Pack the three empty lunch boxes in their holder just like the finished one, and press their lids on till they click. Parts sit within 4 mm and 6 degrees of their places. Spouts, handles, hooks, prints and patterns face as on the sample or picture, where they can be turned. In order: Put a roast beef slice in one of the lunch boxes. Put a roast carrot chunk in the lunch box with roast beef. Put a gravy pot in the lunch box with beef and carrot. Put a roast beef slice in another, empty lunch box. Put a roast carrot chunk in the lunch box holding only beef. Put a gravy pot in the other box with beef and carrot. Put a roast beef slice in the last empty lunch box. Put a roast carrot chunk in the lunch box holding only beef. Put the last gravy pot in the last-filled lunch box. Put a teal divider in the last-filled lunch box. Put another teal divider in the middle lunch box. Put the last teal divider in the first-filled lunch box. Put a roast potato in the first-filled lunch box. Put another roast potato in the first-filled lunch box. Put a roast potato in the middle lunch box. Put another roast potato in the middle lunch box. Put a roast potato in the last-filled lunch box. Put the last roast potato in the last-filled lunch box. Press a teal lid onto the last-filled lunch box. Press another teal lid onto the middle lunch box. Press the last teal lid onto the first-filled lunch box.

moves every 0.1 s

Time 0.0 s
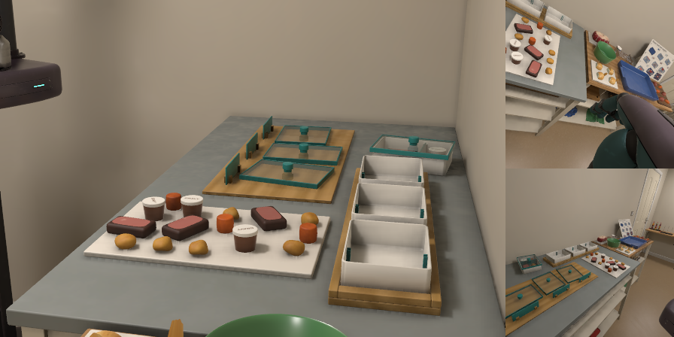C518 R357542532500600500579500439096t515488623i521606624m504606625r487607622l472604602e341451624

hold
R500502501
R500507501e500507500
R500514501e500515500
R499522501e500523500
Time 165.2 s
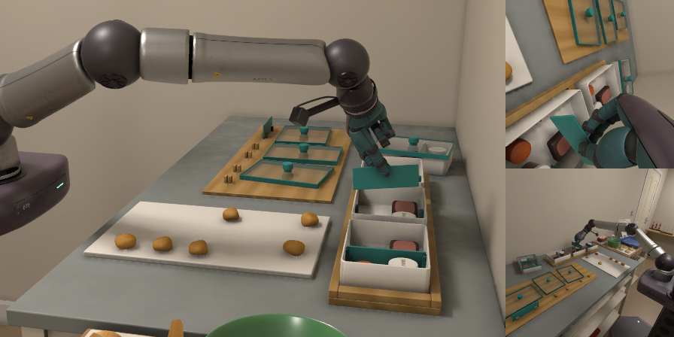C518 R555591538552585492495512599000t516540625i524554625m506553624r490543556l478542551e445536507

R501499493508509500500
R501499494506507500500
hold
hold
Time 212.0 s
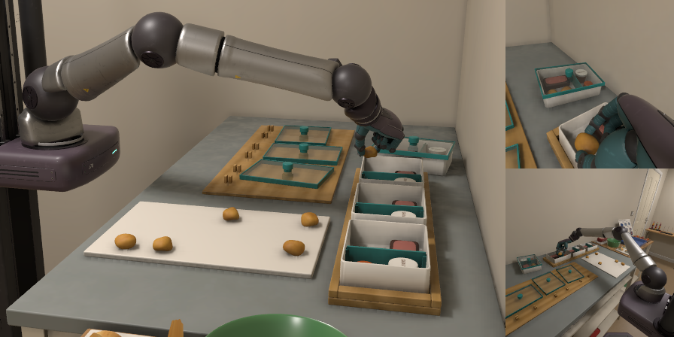C518 R561597593487586549591491541012t515528624i515566625m506544567r490541560l478540554e455537559

R527509530500497499500
R516517519
R508525510
R502528504
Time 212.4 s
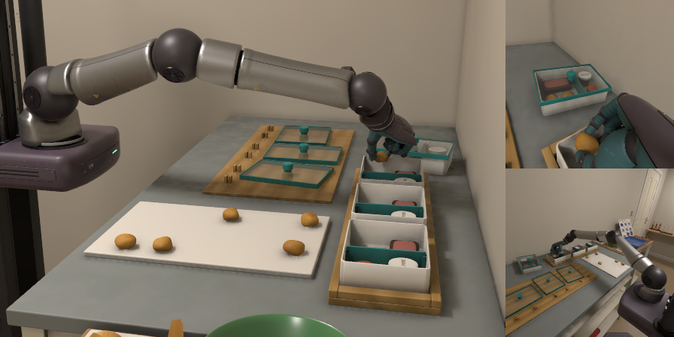C518 R566603600486586549590491542012t516528624i515566625m506544567r490541560l478540554e463545566

R500525500
R499518500
R499510500
hold
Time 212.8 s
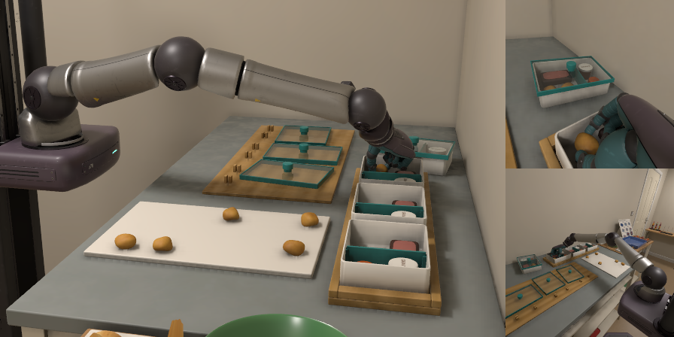C518 R567609600486586549590490542012t516528624i515566625m506544567r490541560l478540554e464549566

hold
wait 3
R498499499
hold
hold
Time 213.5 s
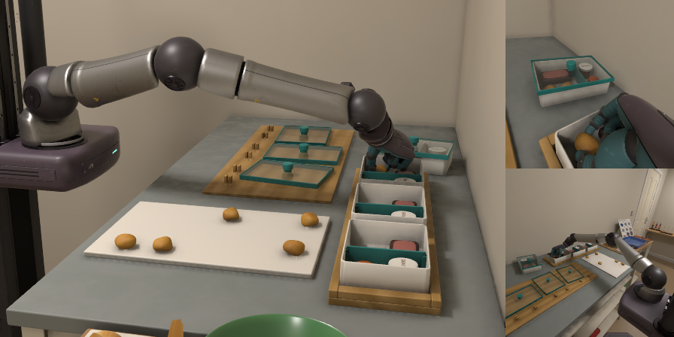C518 R566609600486586549590490542012t516528624i515566625m506544567r490541560l478540554e464549566

R498498499
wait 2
R499499500
R499500500
R499503500
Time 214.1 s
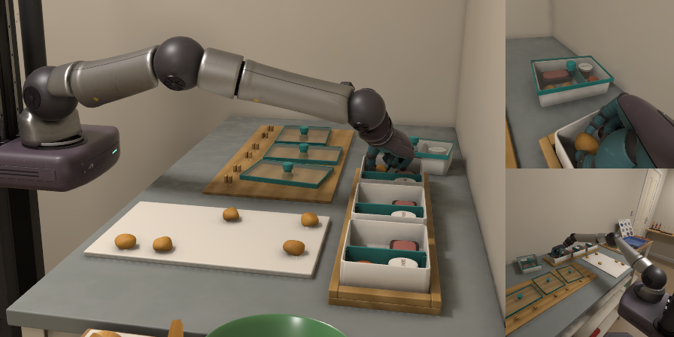C518 R566609599486586549590490542012t516528624i515566625m506544567r490541560l478540554e464549565

R499505500500499501500
R499506501
R499506501i500497499
R498504501t500501500i500499500
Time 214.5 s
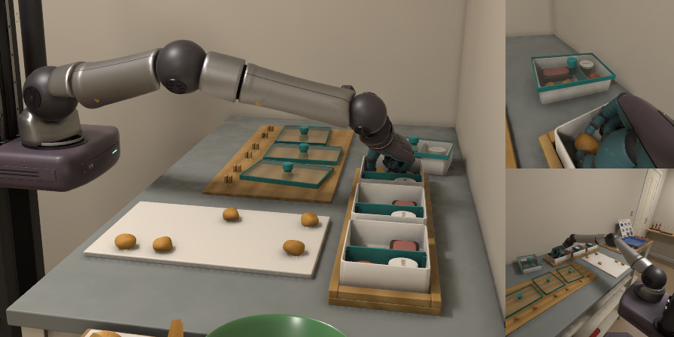C518 R566611600485586549590491543012t516528624i515566625m506544567r490541560l478540554e465550566

R498503500t500499500i500501500
Rt500497500i500503500
hold
hold
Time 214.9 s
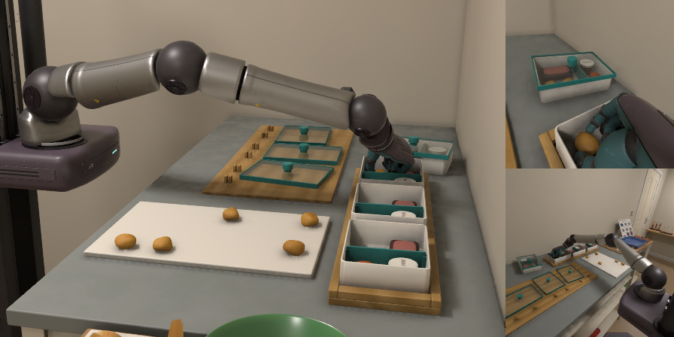C518 R566612600485586549590491543015t516526624i515569625m506544567r490541560l478540554e465551566

hold
R498499500
R498497500
R500489499
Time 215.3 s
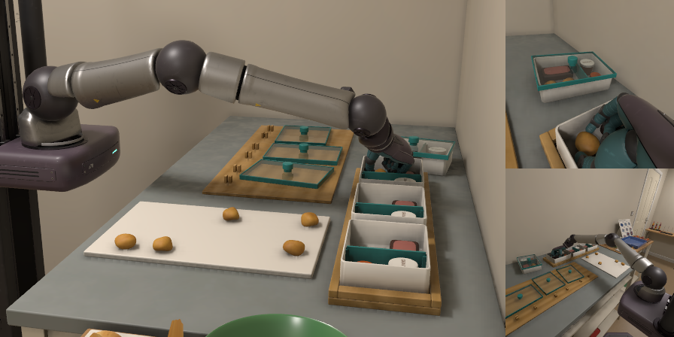C518 R566612600485586549590491543016t516526624i515570625m506544567r490541560l478540554e464550566

R501479498m500500501r500500501l500500501
R503470497t500499500m500500502r500500502l500499502
R502467497t500495500i500504500m500501503l501499503
R500469496m500501504r500500502l501499503
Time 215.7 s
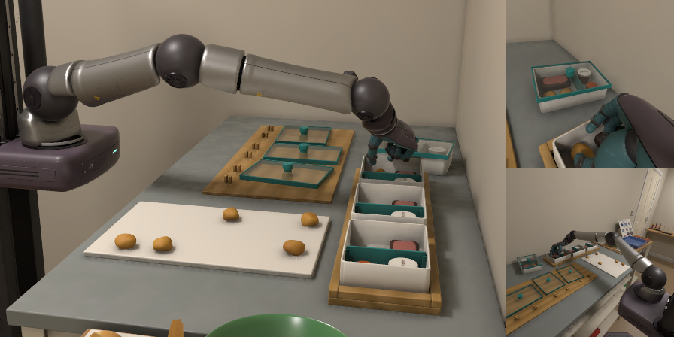C518 R567602599485586549590491543020t516523624i515572625m506544570r490541562l478539557e464548567

R495474495499500500500m500500502r500500502
R484479488497500500500m500499504r500500502l500500502
R471482481495499500500r500500502
R458488473493499499500r500500502
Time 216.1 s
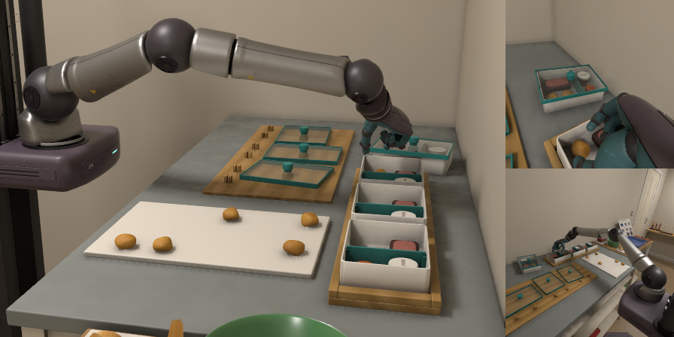C518 R563596595485587546590492543023t516521624i515574625m506543574r490541564l478539559e460540565

R449493467492499499500
R444498464491499499500
R443500463491498499500
R442500463490498499500e453469480
